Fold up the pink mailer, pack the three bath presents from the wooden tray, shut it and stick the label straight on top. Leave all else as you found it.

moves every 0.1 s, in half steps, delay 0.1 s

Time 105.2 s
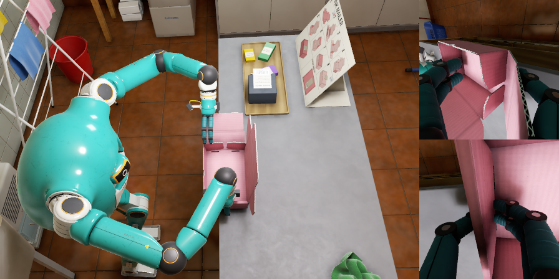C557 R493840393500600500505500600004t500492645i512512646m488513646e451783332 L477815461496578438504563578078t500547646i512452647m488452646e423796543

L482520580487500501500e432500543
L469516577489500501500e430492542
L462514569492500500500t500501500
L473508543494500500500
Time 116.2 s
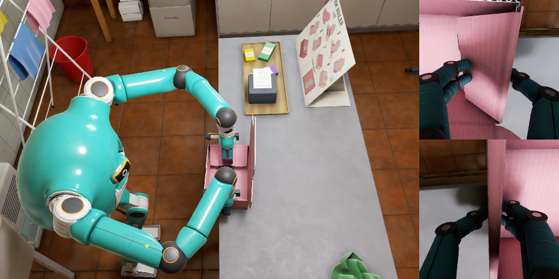C557 R493840393500600500505500600003t500493644i512514646m488513646e451783332 L495833449500600500508500600048t500532646i512466647m488467647e453787509

L500522506t500496499i500506499m500505499
L499522504
L501520504t500496499i500507499m500506500
L500518506t500496499m500505500
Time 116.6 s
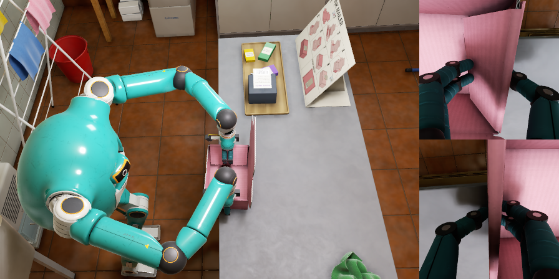C557 R493840393500600500505500600003t500493644i512514646m488513646e451783332 L495837450500600500508500600040t500528645i512471646m488471646e452789510

L500518506
L500516506t500496500i500503500m500503500
L500512508i500503500m500503500
L500508508498500501500t500497500i500503500
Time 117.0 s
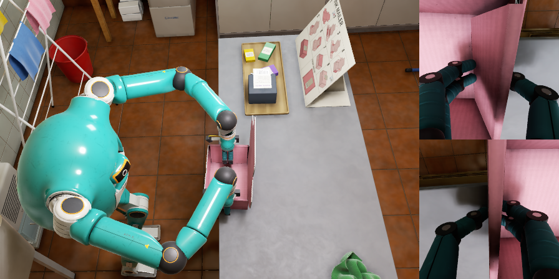C557 R493840393500600500505500600003t500493644i512514646m488513646e451783332 L495840451500600500508500600033t500524644i512474646m488474646e451791511

L500504508496500501500t500497500i500504500m500503500
L502500509494500500500t500497500i500504500m500504500
L502498507494500500500t500496499i500505499m500505499
L501498504t500496499i500506499m500506499
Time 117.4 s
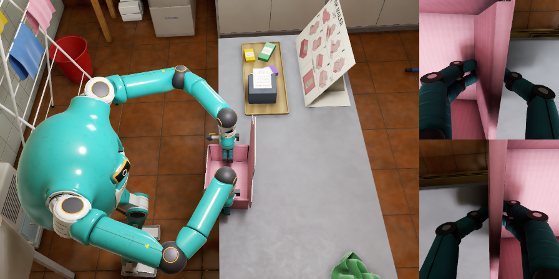C557 R493840393500600500505500600003t500493644i512515646m488514646e451783332 L495841452499600495508505600028t500521644i512475646m488476646e450791513

Lt500495499i500507499m500507499
R500500500 L500500500t500495499i500508499m500507499
Lt500494498i500509498m500508498
Lt500492498i500509498m500509498
